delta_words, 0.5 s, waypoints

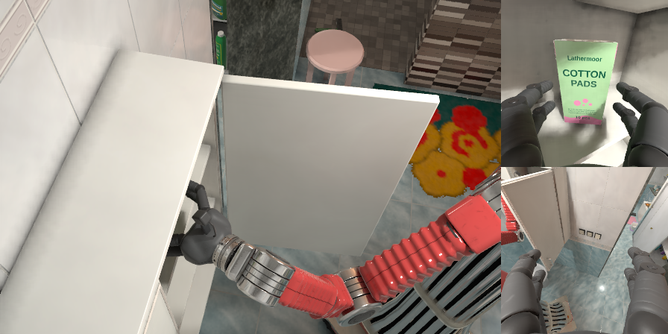R 583 675 898, -87 48 -8, -14 -9 99, 126, tips 18 -74 147, 18 74 147, -18 74 147, -18 -74 147. L -151 794 420, -80 14 59, 60 -1 80, 95, tips 18 55 147, 18 -56 147, -18 -56 147, -18 56 147. Camera 1093, 1 84 54, 100 -2 0

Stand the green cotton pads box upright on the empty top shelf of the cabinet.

R right 0 tipaway 0 L right 94 near 48 tipaway 0 open 1t500500500i500499500m500500500r500500500
